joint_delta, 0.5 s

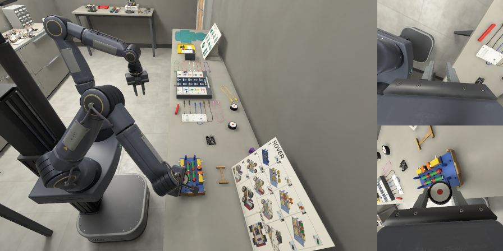R joints -34 51 -66 103 -106 -61 -45, 516 -192 134, 29 46 -84, -26 -81 -53, 56. L joints 8 -12 8 120 -19 73 -65, 290 274 273, 0 0 -100, 95 32 0, 30. Torso joints 524. Base. Camera 488 -560 853, 7 70 -71, 100 -6 4

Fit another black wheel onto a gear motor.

R356505452608609609834490 L500500500499501501500500 B500500500
